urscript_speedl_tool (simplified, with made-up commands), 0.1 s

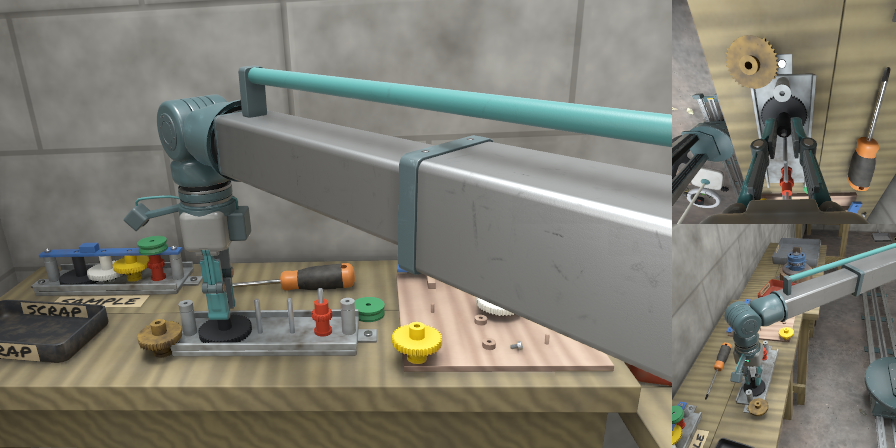R -166 335 632, 0 100 -1, 7 1 100, 18. Base. Camera 381, -2 35 94, 100 5 0

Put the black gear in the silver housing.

speedl(in_tool([0.000, 0.000, 0.000, 0.00, 0.00, 0.00]), a=5)
rq_move(178)
set_base([0.000, 0.000, 0.00])
